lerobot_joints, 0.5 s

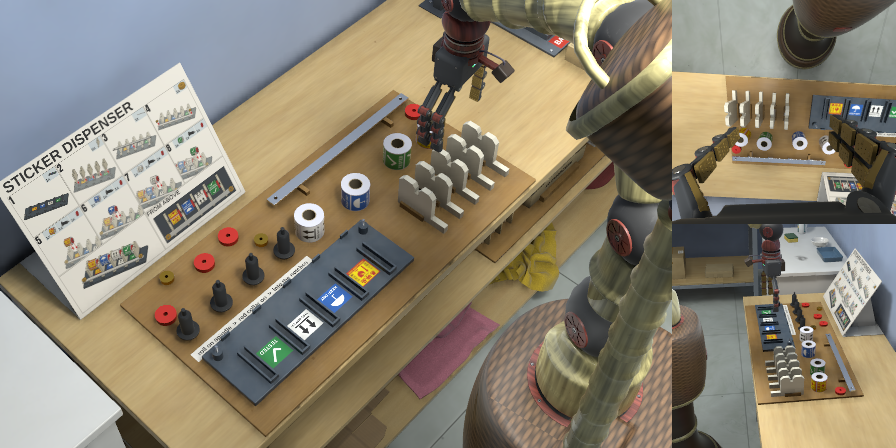R joints 29 -2 21 105 0 57 -29, 445 -228 292, 0 0 -100, 0 100 0, 132. Torso joints 246. Base. Camera -101 821 1492, 38 -49 -79, -80 -60 -1
{"j1.pos": 28.9, "j2.pos": -2.4, "j3.pos": 20.5, "j4.pos": 104.6, "j5.pos": 0.0, "j6.pos": 57.2, "j7.pos": -28.9, "grip.pos": 100, "t1.pos": 246.3, "forward.pos": 0.0, "left.pos": 0.0, "turn_left.pos": 0.0}

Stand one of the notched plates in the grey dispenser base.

{"j1.pos": 28.7, "j2.pos": -1.9, "j3.pos": 21.0, "j4.pos": 104.6, "j5.pos": 0.1, "j6.pos": 56.3, "j7.pos": -19.1, "grip.pos": 70, "t1.pos": 246.3, "forward.pos": 0.0, "left.pos": -0.2, "turn_left.pos": 0.0}
